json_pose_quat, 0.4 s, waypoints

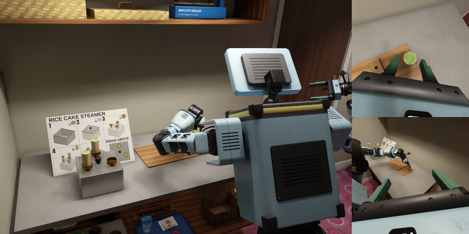R 277 -347 1236, 59 77 -25, 80 -50 34, 110. L 654 127 901, 57 -27 -78, -44 -90 -1, 53. Base. Camera -856 716 1642, 88 -27 -38, -28 -96 4
{"right": {"position": [0.277, -0.347, 1.236], "rotation": [0.167, -0.634, -0.472, -0.589], "gripper": 0.110}, "left": {"position": [0.654, 0.127, 0.901], "rotation": [0.069, 0.919, -0.215, 0.324], "gripper": 0.053}, "base": [0.000, 0.000, 0.000]}

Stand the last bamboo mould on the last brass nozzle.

{"right": {"position": [0.278, -0.347, 1.236]}, "left": {"position": [0.669, 0.119, 0.861], "rotation": [0.074, 0.919, -0.212, 0.325]}}
